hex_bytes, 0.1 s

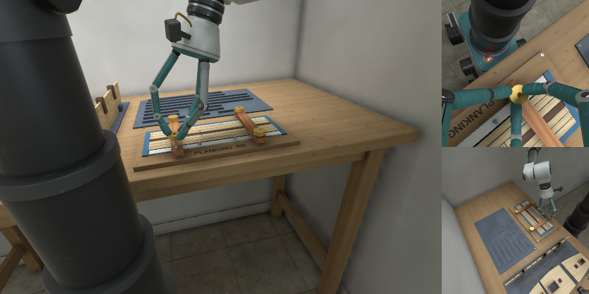R -96 186 401, -33 93 -15, -60 -9 80, 16, tips 0 -12 198, 14 9 199, -12 8 198. Base. Camera 1070, -3 49 87, 100 6 0

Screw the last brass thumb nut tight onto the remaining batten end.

7F97FB8197E080E7F0FE7800800800800800800800800800800800800
